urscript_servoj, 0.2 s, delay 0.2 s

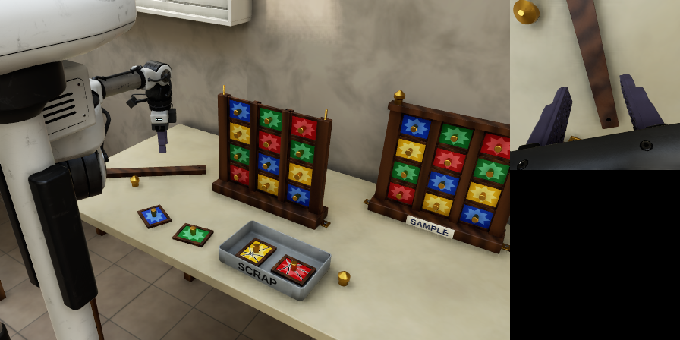R joints -66 85 89 68 -85 -89 48, 780 332 102, 0 0 -100, 77 63 0, 52. Torso joints 651. Base. Camera -96 -553 697, 74 46 -49, 54 -84 2
servoj([-1.1482, 1.4770, 1.5611, 1.1899, -1.4796, -1.5471, 0.8412])
rq_move(134)
set_torso([0.651])
set_base([0.000, 0.000, 0.0000])

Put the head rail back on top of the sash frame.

servoj([-1.1967, 1.4119, 1.5878, 1.1815, -1.4287, -1.4968, 0.8926])
